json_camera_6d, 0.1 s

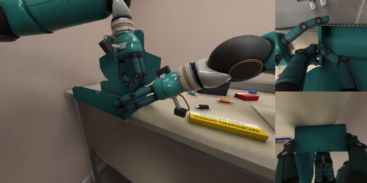R -4 22 300, -71 31 63, -57 27 -78, 126, tips 0 -78 144, 12 71 148, -12 75 146. L -12 -14 290, 17 95 26, -80 -2 60, 0, tips 0 5 143, 12 0 144, -12 0 144. Base. Head 22 19. Camera 163, 0 -95 -32
{"right": {"position": [-0.004, 0.022, 0.300], "rotation": [0.415, 0.910, 0.014, -0.570, 0.271, -0.775], "gripper": 0.126, "thumb": [0.000, -0.078, 0.144], "index": [0.012, 0.071, 0.148], "middle": [-0.012, 0.075, 0.146]}, "left": {"position": [-0.012, -0.014, 0.290], "rotation": [-0.575, 0.312, -0.756, -0.800, -0.023, 0.599], "gripper": 0.000, "thumb": [0.000, 0.005, 0.143], "index": [0.012, 0.000, 0.144], "middle": [-0.012, 0.000, 0.144]}, "base": [0.000, 0.000, 0.000], "head": [0.382, 0.325]}

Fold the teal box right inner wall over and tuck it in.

{"right": {"position": [-0.005, 0.022, 0.302], "rotation": [0.416, 0.909, 0.014, -0.569, 0.272, -0.776], "gripper": 0.119, "thumb": [0.000, -0.058, 0.150], "index": [0.012, 0.050, 0.153], "middle": [-0.012, 0.066, 0.149]}, "left": {"position": [-0.012, -0.001, 0.294], "rotation": [-0.575, 0.304, -0.759, -0.802, -0.025, 0.597], "gripper": 0.000, "thumb": [0.000, 0.006, 0.143], "index": [0.012, -0.004, 0.146], "middle": [-0.012, -0.003, 0.146]}, "base": [0.000, 0.000, 0.000], "head": [0.379, 0.325]}
